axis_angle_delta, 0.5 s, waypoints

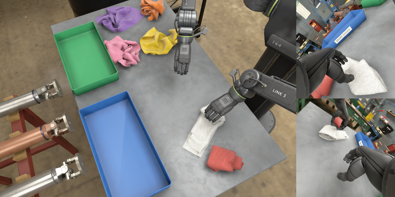R 358 -300 922, 0 0 -100, 79 62 0, 40, tips 13 13 104, 17 66 105, 4 66 106, -10 66 102, -23 68 92. L 430 -84 898, 3 -2 -100, -94 33 -3, 41, tips 12 -12 104, 17 -66 106, 3 -66 105, -10 -67 102, -23 -69 92. Base. Camera 853 2 1679, -32 -36 -88, -70 71 -3

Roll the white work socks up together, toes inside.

right position: 0.0 0.0 0.0; rotation: -0.98 0.05 -0.21 0.1
left position: -5.7 1.6 -1.9; rotation: -0.37 -0.76 -0.54 23.5; gripper: 4.1; thumb: 0.0 0.0 0.0; index: 0.0 0.0 0.0; middle: 0.0 0.0 0.0; ring: 0.0 0.0 0.0; little: 0.0 0.0 0.0
